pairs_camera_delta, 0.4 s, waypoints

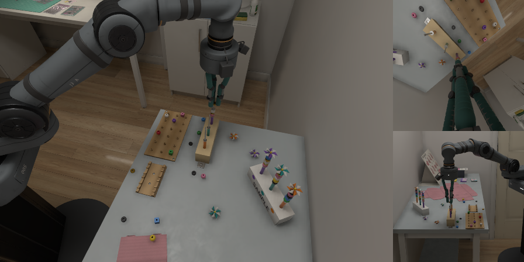R 57 -97 725, -1 64 77, -97 -20 15, 13. Base. Camera 647, 1 -64 -77

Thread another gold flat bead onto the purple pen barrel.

position x=-1 y=+13 z=+15 grip=-13
